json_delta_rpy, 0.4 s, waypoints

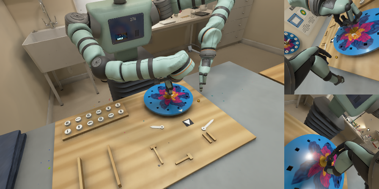R 460 40 67, 0 0 -100, -95 31 0, 9, tips 14 24 90, 15 53 92, 5 38 53. L 490 192 68, 0 0 -100, -77 64 0, 48, tips 13 2 103, 12 -80 105, 5 -37 62. Base. Camera 915 -239 480, -74 25 -62, 40 91 -10

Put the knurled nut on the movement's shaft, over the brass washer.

{"right": {"position": {"x": 0.9, "y": -0.3, "z": -1.4}, "rotation": {"roll": 0.1, "pitch": 0.0, "yaw": -0.3}, "grip": 0.00, "thumb": {"thumb_x": 0.0, "thumb_y": 3.2, "thumb_z": -1.7}, "index": {"index_x": 1.0, "index_y": -6.9, "index_z": -2.9}, "middle": {"middle_x": 0.0, "middle_y": 0.0, "middle_z": 0.3}}, "left": {"position": {"x": -0.1, "y": 0.3, "z": 0.1}, "grip": 0.59, "thumb": {"thumb_x": 0.2, "thumb_y": 0.0, "thumb_z": 0.4}, "index": {"index_x": 0.4, "index_y": -0.1, "index_z": 0.1}, "middle": {"middle_x": 0.0, "middle_y": 0.0, "middle_z": -0.1}}, "base": {"forward": -0.1, "left": 0.0, "turn_left": 0.0}}
